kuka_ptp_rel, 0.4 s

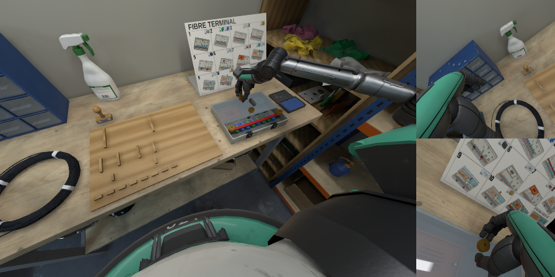R joints 72 71 -78 104 56 -55 45, 535 -326 964, -1 0 -100, 100 -5 -1, 28, tips 15 26 124, 23 69 125, 7 69 125, -10 41 58, -22 40 53. L joints 93 86 -40 116 89 -106 37, 361 378 1302, 0 -1 -100, -99 -16 0, 96, tips 15 12 123, 21 -106 124, 4 -106 125, -13 -107 122, -28 -104 102. Torso joints 317. Base. Head -18 52. Camera 95 -23 1363, 54 -19 -82, -30 -95 2

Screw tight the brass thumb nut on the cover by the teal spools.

R: PTP_REL {A1 -1.28, A2 -1.63, A3 3.42, A4 -12.49, A5 35.71, A6 3.35, A7 -60.64}
R: GRIP(30.7)
R: SET_index({index_x -0.1, index_y 1.3, index_z 0.0})
R: SET_middle({middle_x 0.0, middle_y 1.3, middle_z 0.0})
R: SET_ring({ring_x 0.1, ring_y -0.1, ring_z 3.2})
R: SET_little({little_x 0.2, little_y -0.5, little_z 4.8})
